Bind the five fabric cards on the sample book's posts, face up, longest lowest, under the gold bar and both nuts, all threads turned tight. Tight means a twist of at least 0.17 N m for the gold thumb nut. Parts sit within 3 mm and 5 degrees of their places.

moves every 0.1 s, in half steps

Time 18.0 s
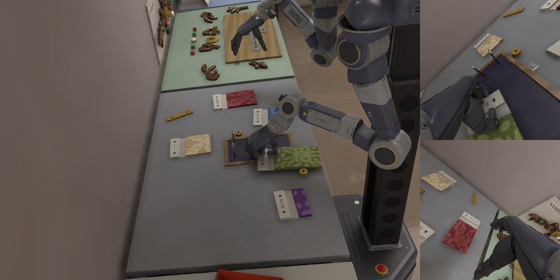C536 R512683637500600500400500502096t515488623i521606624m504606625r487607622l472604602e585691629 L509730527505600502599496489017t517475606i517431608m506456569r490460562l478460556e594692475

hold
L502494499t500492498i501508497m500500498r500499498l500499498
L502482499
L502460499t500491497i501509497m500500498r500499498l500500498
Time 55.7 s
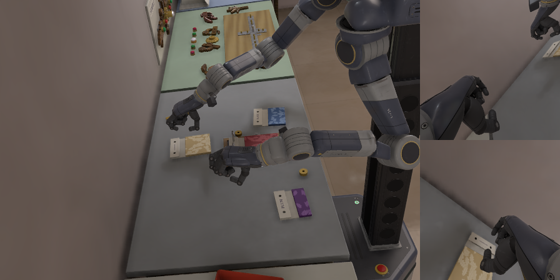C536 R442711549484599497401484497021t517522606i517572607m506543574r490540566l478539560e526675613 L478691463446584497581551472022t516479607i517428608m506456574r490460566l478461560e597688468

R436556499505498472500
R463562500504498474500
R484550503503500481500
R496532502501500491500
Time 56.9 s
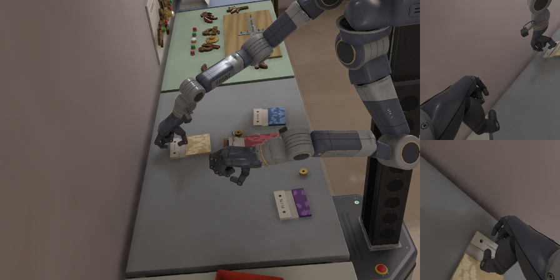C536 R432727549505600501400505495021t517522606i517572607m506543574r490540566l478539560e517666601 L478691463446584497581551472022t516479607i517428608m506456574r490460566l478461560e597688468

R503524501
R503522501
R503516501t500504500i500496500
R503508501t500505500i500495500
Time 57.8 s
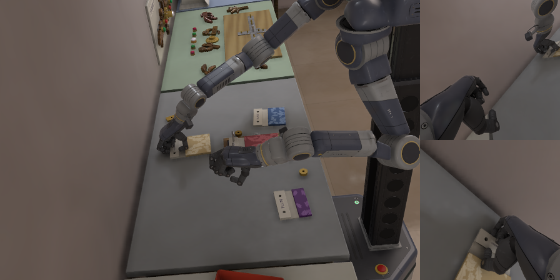C536 R432732549505600501400505495017t517525606i517569607m506543572r490540564l479539558e518667599 L478691463446584497581551472022t516479607i517428608m506456574r490460566l478461560e597688468

Rt500506499i501494498m500500497r500500497
Rt500507499i501493498m500500497r500500497l500500498
Rt500507498i501492497m500500497r500500497l500500498
Rt500508498i501491497m500500497l500501498
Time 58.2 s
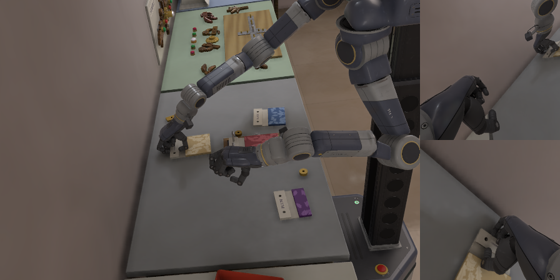C536 R433732549505600501400505495016t517525606i517569608m506543568r490540561l479539556e518667599 L478691463446584497581551472022t516479607i517428608m506456574r490460566l478461560e597688468

R501500502
R501490502t501509497i502490496m500501498r500501498l500501498e493492505
R502474504
R501450502t501511497i502489496m500501498r500501498l500501498
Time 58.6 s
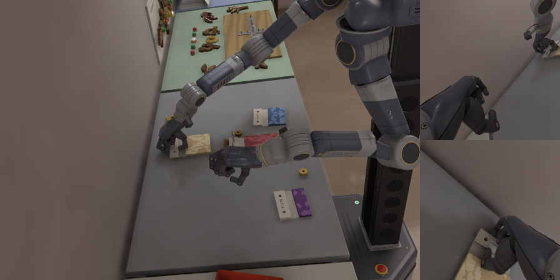C536 R432730549505600501400505495017t517525606i517569608m506544566r490541559l479540553e517666600 L478691463446584497581551472022t516479607i517428608m506456574r490460566l478461560e597688468

R503430501
R507418501t501511496m500501498r499501498l500501498
R516420502
R545438505497502499500
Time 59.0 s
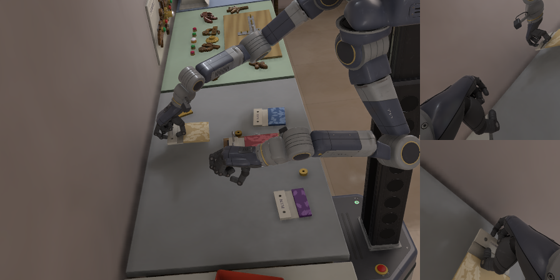C536 R434713549505600501400505495017t518525607i517569608m506545564r490542557l478541551e516665605 L478691463446584497581551472022t516479607i517428608m506456574r490460566l478461560e597688468

R575460507495502498500m500500499r500501499e525526544
R593482509495502498500e538538545
R602494509495502498500e549546538
R606502509494502496500e555550533
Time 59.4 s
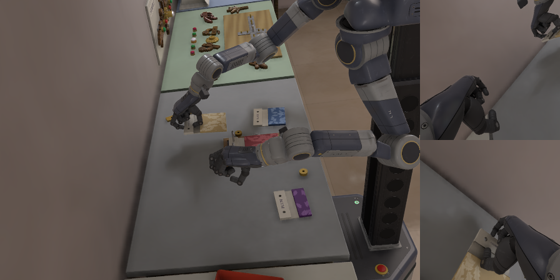C536 R452708551505600497400505497017t518525607i517569608m506545563r490542556l478542551e524673614 L478691463446584497581551472022t516479607i517428608m506456574r490460566l478461560e597688468

R606502509494502496500e559548527
R606502509494502496500e563546521
R605502508494502496500e567544515
R605506508497502497500e575544507
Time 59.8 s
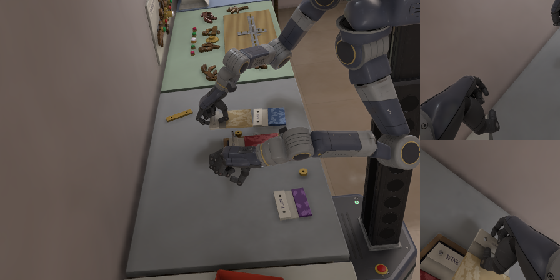C536 R475708552507599492400507498017t518525607i517569608m506545563r490542556l478542551e538683619 L478691463446584497581551472022t516479607i517428608m506456574r490460566l478461560e597688468

R603508508497502497500e581542502
R596512507497502497500e586538498
R585516505497502497500e587534491
R561512505
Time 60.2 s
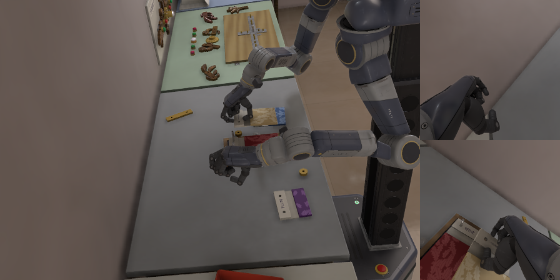C536 R495710554508599489400508500017t518525607i517569608m506545563r490542556l478542551e558692619 L478691463446584497581551472022t516479607i517428608m506456574r490460566l478461560e597688468

R536508504
R518504501
hold
hold
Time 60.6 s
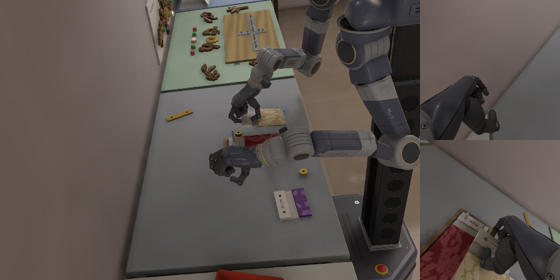C536 R500711554508599489400508500017t518525607i517569608m506545563r490542556l478542551e564694617 L478691463446584497581551472022t516479607i517428608m506456574r490460566l478461560e597688468

hold
R498500496
R493502488
R481504475502498499500
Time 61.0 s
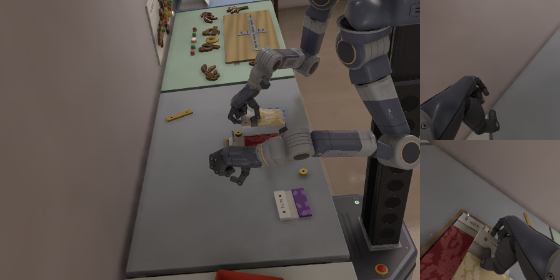C536 R499711553509599489400509500017t518525607i517569608m506545563r490542556l478542551e561693617 L478691463446584497581551472022t516479607i517428608m506456574r490460566l478461560e597688468

R474504463503498501500
R467504453503498501500
R464504450503498501500
R465502454t499512495r500501500
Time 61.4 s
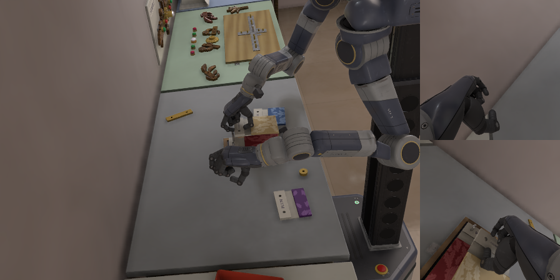C536 R492713543509599492400509498017t518525607i517569608m506545563r490542556l478542551e546688614 L478691463446584497581551472022t516479607i517428608m506456574r490460566l478461560e597688468

R471502458501498502500
R481500471
R489500483
R495500493
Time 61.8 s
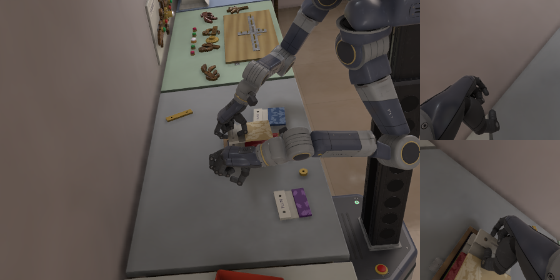C536 R487713536508599492400508498017t517525607i517569608m506545563r490543556l478542551e538685610 L478691463446584497581551472022t516479607i517428608m506456574r490460566l478461560e597688468

hold
hold
R504500500499504503500
R504502500498508505500
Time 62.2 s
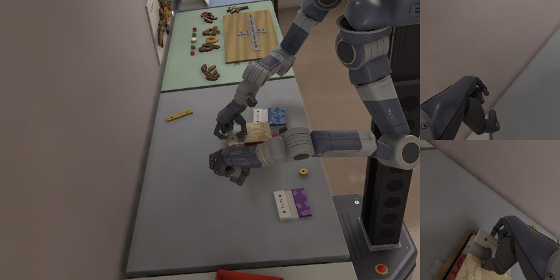C536 R486714536507599491400507500017t517525607i517569608m506545563r490543556l478542551e538685610 L478691463446584497581551472022t516479607i517428608m506456574r490460566l478461560e597688468

R504502500
R503504501
hold
R503502503
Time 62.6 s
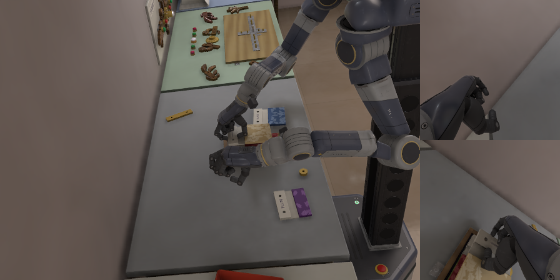C536 R487714536506599491400506501017t517525607i517569608m506545563r490543556l478542551e539686610 L478691463446584497581551472022t516479607i517428608m506456574r490460566l478461560e597688468

R503500503
R502500504
R499500503
Re493496503
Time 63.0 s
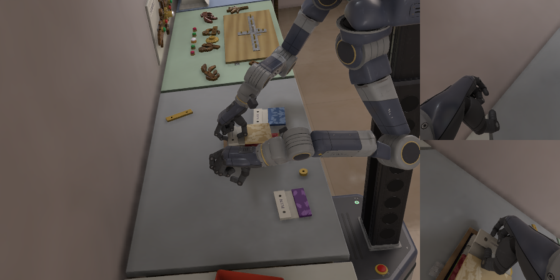C536 R486715536506599491400506501017t517525607i517569608m506545563r490543556l478542551e540686610 L478691463446584497581551472022t516479607i517428608m506456574r490460566l478461560e597688468

R502498499497500499500
hold
R503498501500500500500
R503502501503500501500
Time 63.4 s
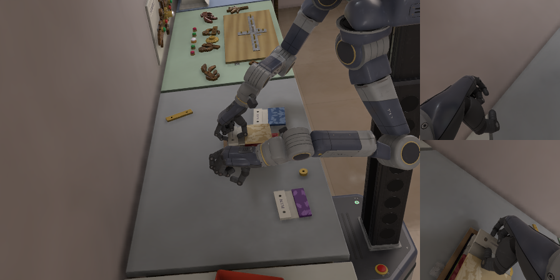C536 R487715536506599490400506501017t517525607i517569608m506545563r490543556l478542551e539686610 L478691463446584497581551472022t516479607i517428608m506456574r490460566l478461560e597688468

R503504501504500500500t502511496
R501504502506500500500
R500506500509500501500
R503506501509500501500
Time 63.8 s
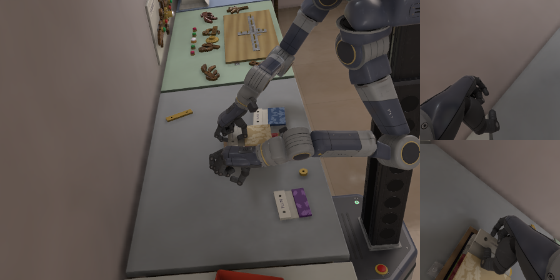C536 R486716536506600496400506501017t518525607i517569608m506545563r490543556l478542551e537685609 L478691463446584497581551472022t516479607i517428608m506456574r490460566l478461560e597688468

R503502501
R503500501502502499500
hold
R501500502500500500500
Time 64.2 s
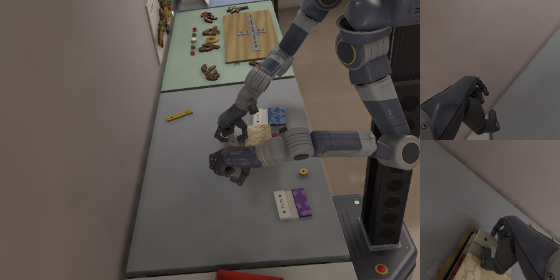C536 R486716536506600498400506502017t518525607i517569608m506545563r490543556l478542551e536684608 L478691463446584497581551472022t516479607i517428608m506456574r490460566l478461560e597688468

hold
hold
R503508501
R503518501
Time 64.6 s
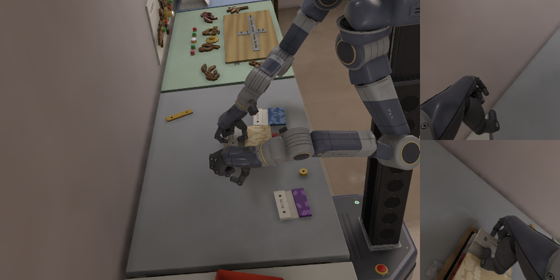C536 R486718536506600498400506502017t518525607i517569608m506545563r490543556l478542551e537685608 L478691463446584497581551472022t516479607i517428608m506456574r490460566l478461560e597688468

R503526501
R503530503
R503528503
R503524503t500509497i501491497
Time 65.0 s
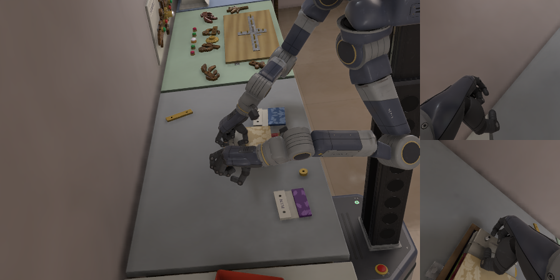C536 R486722536505600497400505502017t518525606i517569607m506545563r490543556l478542551e539686609 L478690463446584497581551472022t516479607i517428608m506456574r490460566l478461560e597688468

R503526501t500503500i500497500
R501526502t500499501i500500501
Rt500497502i500502501
Rt500497501i500503501
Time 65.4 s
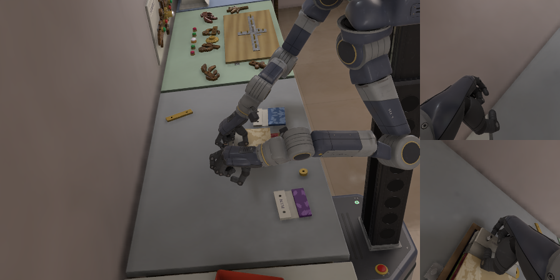C536 R486724535506600497400506502019t517524605i517570608m506545563r490543556l478542551e540686608 L478691463446584497581551472022t516479607i517428608m506456574r490460566l478461560e597688468

hold
Rt500498502
Rt500498502i500501500
Rt501498503
R506510504
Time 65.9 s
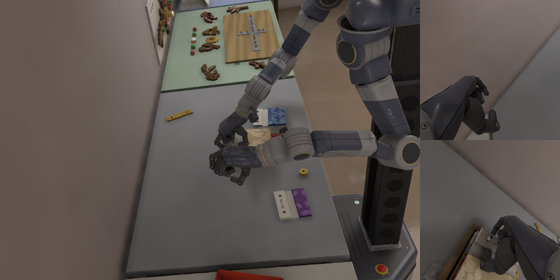C536 R486724535506600498400506502021t517523605i517572608m506545563r490543556l478542551e539686608 L478691463446584497581551472022t516479607i517428608m506456574r490460566l478461560e597688468

R506500504501500502500t501497503
R505484502502500504500t500497503e494496502
R505464502503500507500t500497503e487492501
R504452505501498508500t499500500m500499503r500499502l500499501e487490501
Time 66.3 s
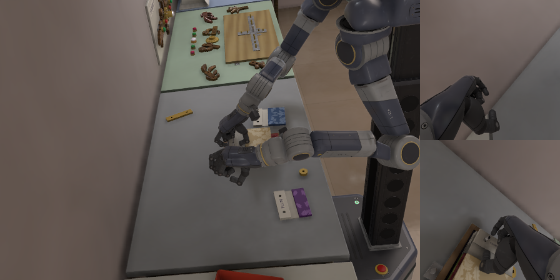C536 R486722536505600499400505502024t518520608i517572608m506545563r490543556l478542551e538685609 L478691463446584497581551472022t516479607i517428608m506456574r490460566l478461560e597688468

R505456517500498506500t499502499m500499506r500498506l501497503
R503470533502500506500t499506498i500496500m500499511r500497510l501498509
R502486545t500511499i500491500
R502494551t500503499i500497499m500500504r500499504l500500504
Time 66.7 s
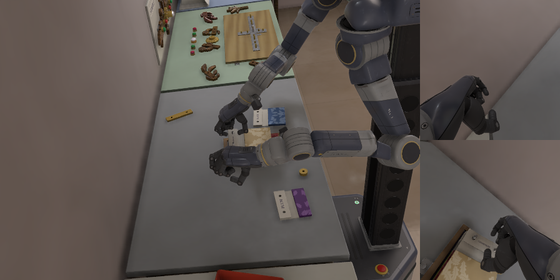C536 R487714542500600500400500501016t517525607i517568608m506544573r490540565l479539558e540686612 L478691463446584497581551472022t516479607i517428608m506456574r490460566l478461560e597688468

R502498545i500498500m500500501r500500501l500500501
R501500534t501505500i501495500
R501506519t500499499i501496499r500500499
R503512507t500501500i500497500r500501500
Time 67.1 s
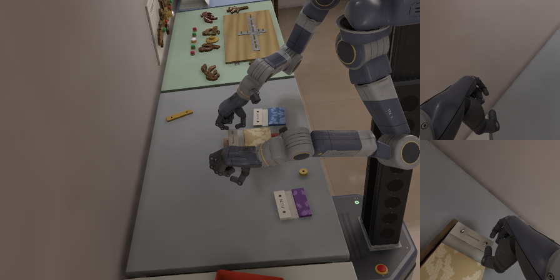C536 R487714549500600500400500501009t517529606i518563608m507544574r490540566l479539559e546688616 L478691463446584497581551472022t516479607i517428608m506456574r490460566l478461560e597688468

R503514501t500502500i500498500r500501500
R501514502r500500501e502500504
R501514502t500504500e502500506
R501514502t501503499i501496499r500500499
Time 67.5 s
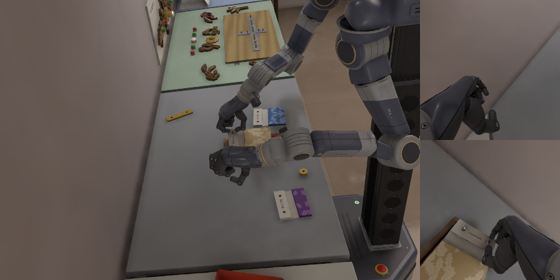C536 R487717549500600500400500501007t517531607i518562608m507544574r490540566l479539559e547689617 L478691463446584497581551472022t516479607i517428608m506456574r490460566l478461560e597688468

R503516501t500502500i500499500r500500499
R503516501t500502499i500497499
R503514501t500500501i500502500
R503514501r500500501
